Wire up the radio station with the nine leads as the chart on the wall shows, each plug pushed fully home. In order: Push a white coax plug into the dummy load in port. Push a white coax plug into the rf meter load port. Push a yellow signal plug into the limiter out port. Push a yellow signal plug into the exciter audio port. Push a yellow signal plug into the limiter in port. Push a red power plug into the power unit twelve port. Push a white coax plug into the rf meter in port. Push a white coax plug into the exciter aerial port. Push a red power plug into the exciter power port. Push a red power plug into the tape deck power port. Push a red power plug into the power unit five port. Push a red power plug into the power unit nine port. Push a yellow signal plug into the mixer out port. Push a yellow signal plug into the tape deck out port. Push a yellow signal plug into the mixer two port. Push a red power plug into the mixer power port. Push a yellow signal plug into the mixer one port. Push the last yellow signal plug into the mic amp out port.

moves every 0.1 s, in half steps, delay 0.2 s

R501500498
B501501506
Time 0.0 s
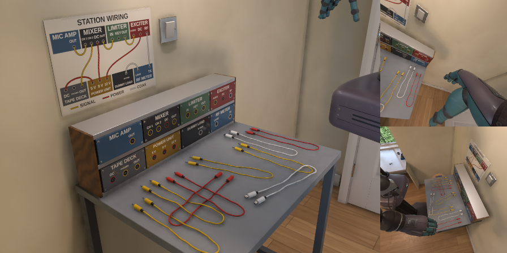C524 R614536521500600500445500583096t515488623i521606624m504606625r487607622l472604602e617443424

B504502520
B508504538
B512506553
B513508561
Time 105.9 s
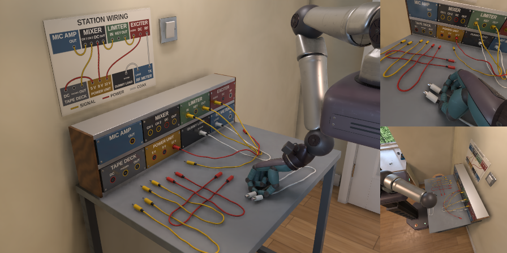C524 R545652455466589470433500574000t517539605i519552608m507544564r490542557l478541552e587538504

R502478501r500501499
R502458510500502500500
R504442535498512499500t503517490i503485489m500501499
R508440567495522496500t502512493i502488492r499501499l500500499
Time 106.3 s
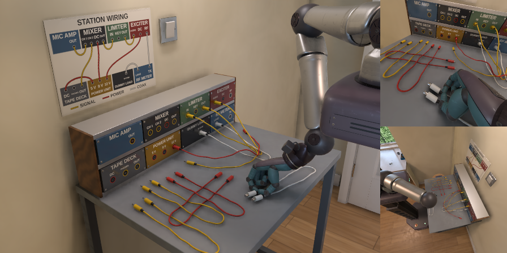C524 R545650456466589470433500574000t517539605i519551607m507545563r490543556l478542551e587535504

R512440597494534495500t502509495i502491494
R514442617492540494500
R514444625492544494500e544392488
R514446628494544492500e541394483
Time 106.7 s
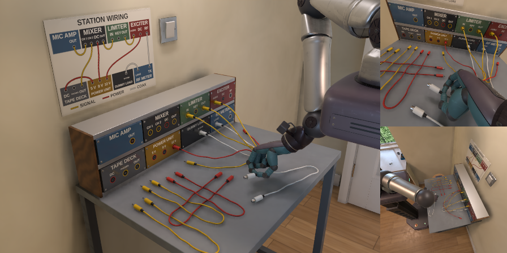C524 R547639472464589473448504585000t517539606i519551608m507546562r489543555l478542550e592519504

R514446628494544492500e531400476
R514444628494544492500e520404470
R514444628492544494500e507408467
R513444629492544494500e497414463
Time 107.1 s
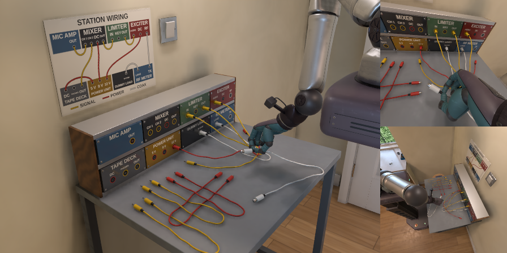C524 R548632491462590478468509594000t517539606i519551608m507546562r489543555l478542550e598502501

R515448631492544494500
R513450632494544495500
R515456634493546496500
R515460634493546496500
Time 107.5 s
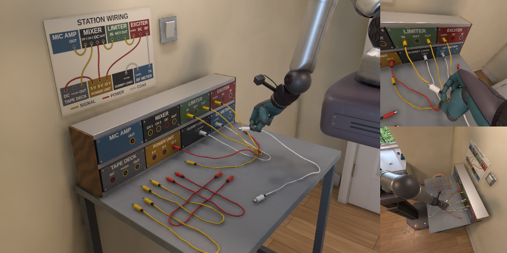C524 R550624513460590484493514599000t517539606i519551608m507546562r489543555l478542550e597489495

R514464635491546498500
R514468635490544497500t502512494i502489493m500499501r500500501l501500501
R513478632490544497500t502514492i503487491
R513496627491546498500
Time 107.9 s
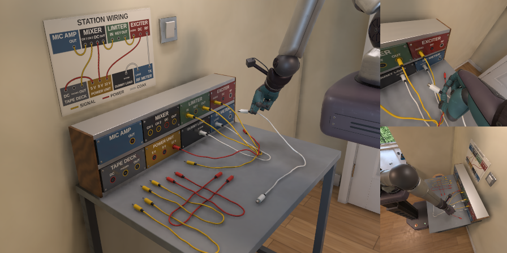C524 R553618536458590490519520596000t517539606i519551608m507545562r489543555l478542550e591484491

R509528613490548499500
R508562596492548501500t503516490i503485489
R505592580492546501500t503518489i504483488
R505610568492544501500t503520487i504482486
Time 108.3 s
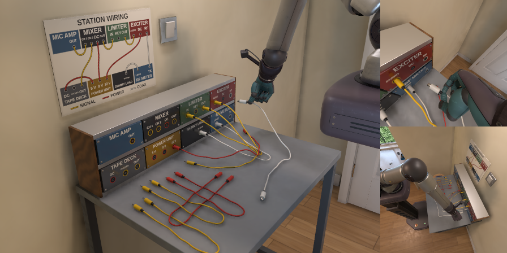C524 R555621555457590495543526586000t517539606i519551608m507545563r490543556l478542551e575491491

R499608557493538502500t504520486i505481485
R491596548494532500500
R479574537497520500500t504520486
R471552528
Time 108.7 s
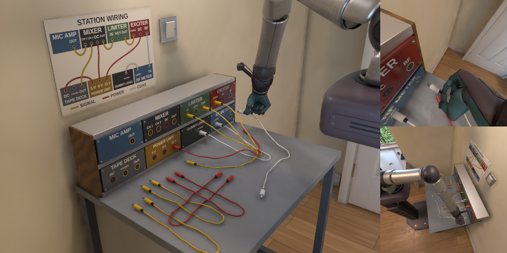C524 R554639566455590501561530573000t517539606i519551608m507545563r490543556l478542551e560513492

R476530516t503519487i504482486
Rt502515491i503486490m500501499r500500499l500500499
Rt502510494i502489493r500501498
Rt502510495i502490494r500500499
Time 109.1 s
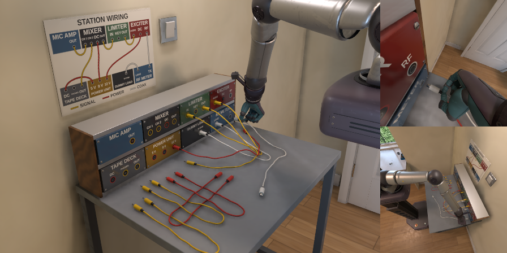C524 R550645570456590502565530570000t517539606i519551608m507545563r490543556l478542551e555524491

hold
hold
Rl501500501
hold
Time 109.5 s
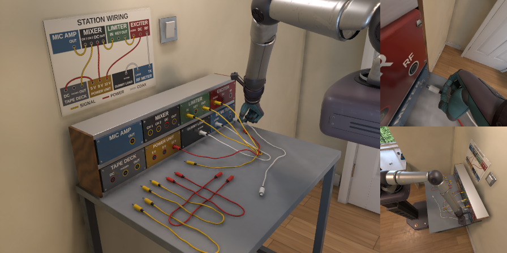C524 R550646570456590502565530570000t517539606i519551608m507546562r490543555l478542550e554524490

Rm500499501
R503496500
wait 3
R504496498502496504500
R503494500505492507500
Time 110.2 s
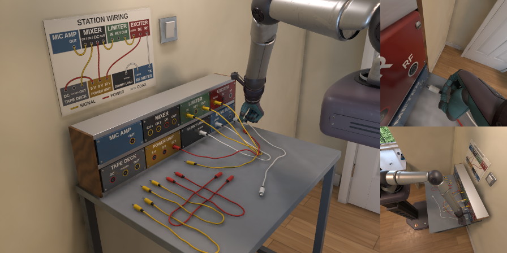C524 R551645570456590502565530570000t517539606i519551608m507545563r490543555l478542551e555524491

R504492501505490510500
R503490503506490508500
R502490501505492507500
hold
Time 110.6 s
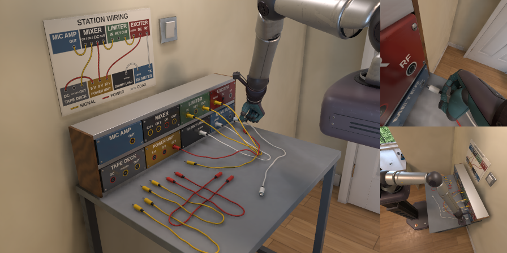C524 R551644571452588502560531574000t517539606i519551608m507545563r490543555l478542551e562521494

hold
hold
hold
R499498502
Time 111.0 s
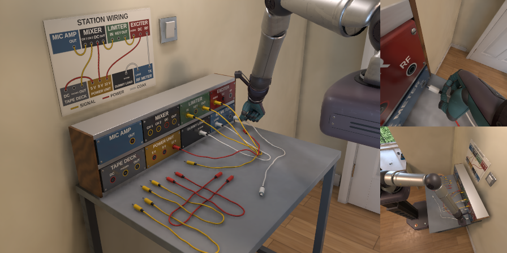C524 R551644571451587502558531575000t517539606i519551608m507545563r490543555l478542551e565519496

R496498505498500499500
R493498505
R492498506
R492498506
R492498506
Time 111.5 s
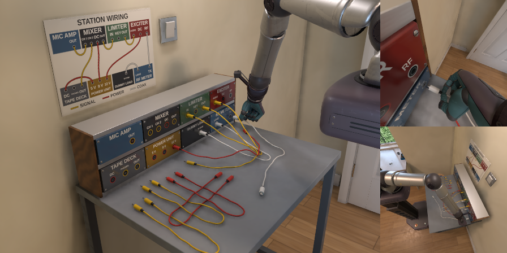C524 R550644572451587501558531575000t517539606i519551608m507545563r490543555l478542551e563520495

R493500505
R493500505
R493498505
Rt502511494i502490493r500500501
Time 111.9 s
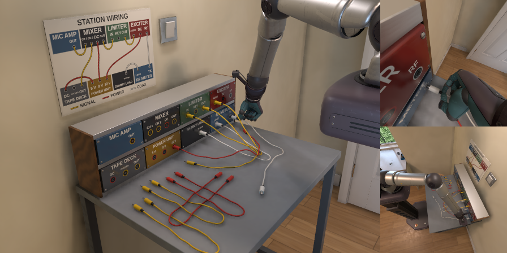C524 R549644573451587501558531575000t517539606i519551608m507545563r490543555l478542551e562522495

Ri502489493m500500501l500499501
Rt502512493i502488492
Rm500500502r500499501
Rt502513492i502487491r500499501l501500501
R490494502t502514492m500500502r500499502
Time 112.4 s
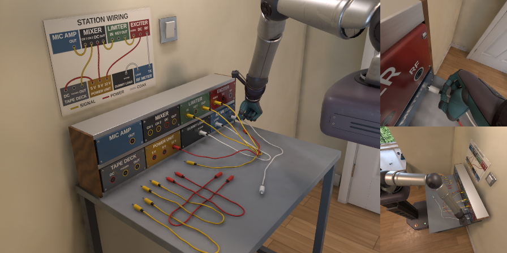C524 R549644573451587501558531575000t517539606i520551608m507545565r490542557l478541552e562522495

R482490506i502486490l501500501
R475488508t503515491i503486490
R474488509i503485489
R471488512
R473490516t504516490i504484488
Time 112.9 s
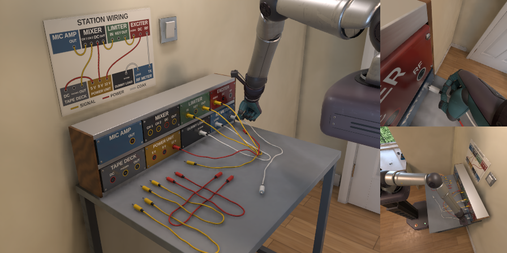C524 R547644573451587501559532575000t516539606i519551608m507545566r490542559l479541553e560523494

R474492515
Rt505518489i504483488m500500499r500500499
hold
Rt505519488i504482487
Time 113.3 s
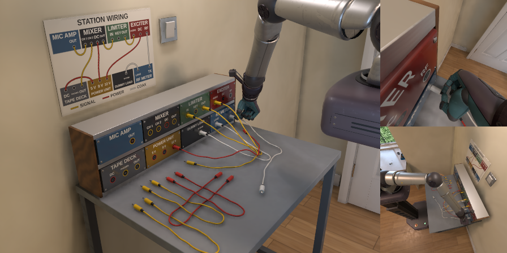C524 R546643574452587501559532574000t515539606i519552608m507545566r490542559l479541553e559524493

hold
Rt506520487i505481485m500500499r500501499l500500499
R478492510
R477490512
R474490515t506521486i505480484
hold
Rt506522485i505479483
hold
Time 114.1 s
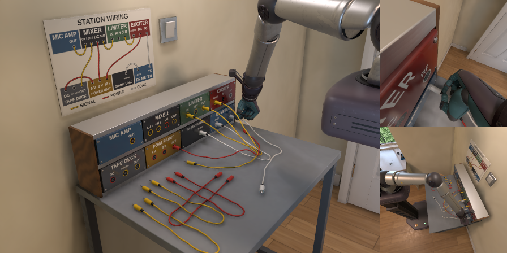C524 R546643574451587501559532574000t514539606i519552608m507545564r490543557l478541552e559524493

Rt507523484r500500499
Ri506478482m500500499
hold
R481492510t507521485i505480484m499500500
R492496503t505512493i503490492m500500502r500500503l501499503
R497498500t504498500i500505499m500499507r500499504l500499503
R497498500t503493501i499510500m500499506r500498505l501498506
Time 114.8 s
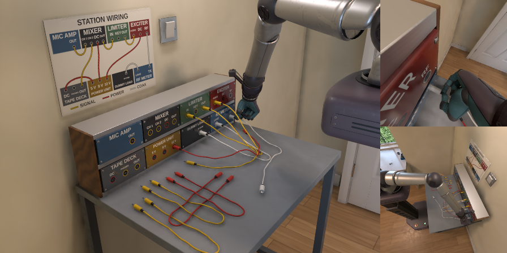C524 R546643574451587501559532574000t514539606i519552608m506545563r490543557l478541552e559524493

Rt504492501i499510500l500499505
Rt502493501i499509501m500500502r500500502
Rt500498500i499506501m500500502r500500502l500500502
Ri500500501m500500504r500500502
